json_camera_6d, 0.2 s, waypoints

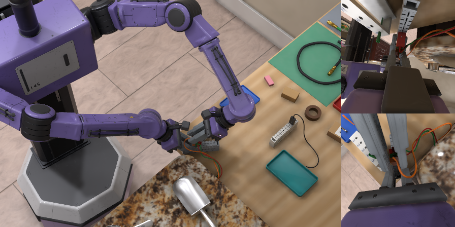R 60 107 1899, 62 37 69, 11 84 -54, 19. L 73 76 1852, -70 45 55, 11 83 -54, 17. Camera 1701, -1 -54 -84
{"right": {"position": [0.060, 0.107, 1.899], "rotation": [0.778, -0.406, -0.479, 0.107, 0.837, -0.536], "gripper": 0.019}, "left": {"position": [0.073, 0.076, 1.852], "rotation": [0.700, 0.317, 0.639, 0.115, 0.834, -0.540], "gripper": 0.017}}

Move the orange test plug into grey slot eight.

{"right": {"position": [0.061, 0.113, 1.910], "rotation": [0.786, -0.400, -0.472, 0.106, 0.839, -0.533], "gripper": 0.000}, "left": {"position": [0.075, 0.080, 1.856], "rotation": [0.699, 0.316, 0.642, 0.114, 0.836, -0.536], "gripper": 0.009}}
